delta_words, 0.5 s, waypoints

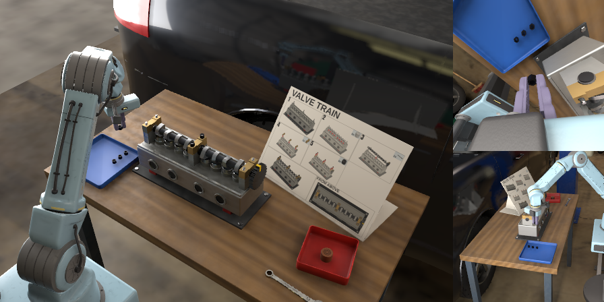R -345 859 1153, 1 100 0, 86 -1 51, 12. Base. Camera 1030, 0 64 77, 100 0 0

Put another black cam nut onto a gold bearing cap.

R right 86 up 54 away 24 tipnear 1 ccw 43 close 12 B500500500
